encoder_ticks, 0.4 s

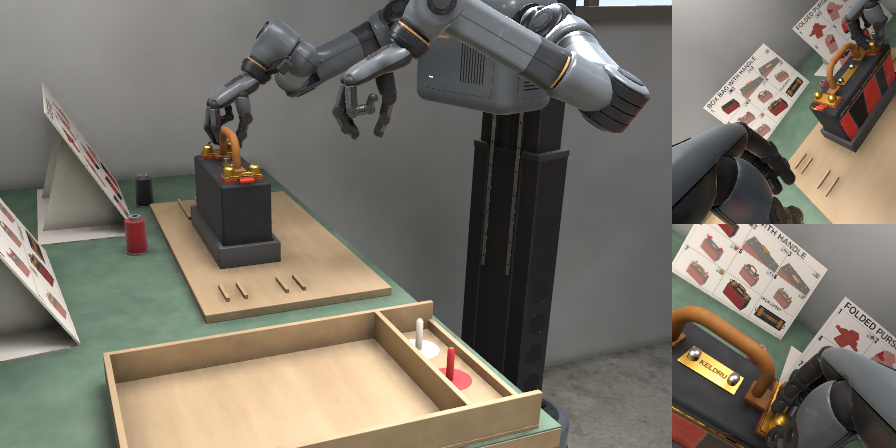R joints 48 42 -45 108 29 -97 75, 623 -136 197, 0 1 -100, 94 -34 -1, 12, tips 16 31 124, 25 59 125, 6 60 125, -14 43 57. L joints 38 63 -14 109 76 -82 4, 599 266 288, -1 1 -100, -82 57 1, 22, tips 17 -27 124, 25 -66 125, 6 -66 125, -13 -41 66. Torso joints 700. Base. Camera 1334 1163 519, -57 -76 -32, -80 60 1
2593,2524,1537,3274,2381,946,2903,12,16,31,124,25,59,125,6,60,125,-14,43,57,2478,2763,1889,3287,2914,1119,2089,22,17,-27,124,25,-66,125,6,-66,125,-13,-41,66,700,0,0,2048

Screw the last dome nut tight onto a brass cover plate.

2729,2463,1423,3148,2455,740,3303,0,19,43,120,25,54,123,6,54,122,-14,43,57,2477,2762,1888,3287,2913,1119,2089,23,16,-28,124,25,-66,124,6,-67,125,-13,-40,66,700,0,0,2048
